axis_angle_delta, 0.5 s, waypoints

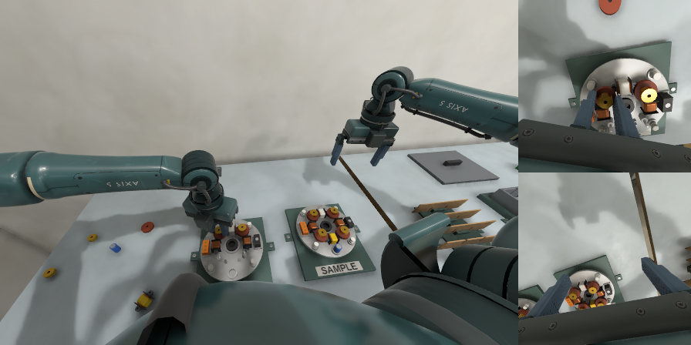R 379 -432 976, 1 1 -100, -36 -93 -1, 110. L 364 -11 875, 0 0 -100, -59 -81 0, 28. Base. Camera 107 -29 1296, 69 -26 -68, -35 -94 0

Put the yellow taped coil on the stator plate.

right position: 0.1 0.0 0.0; rotation: -0.15 -0.05 0.99 0.5
left position: 0.0 -0.1 4.4; rotation: 0.54 -0.30 0.79 0.5
base: 0.0 0.0 0.0
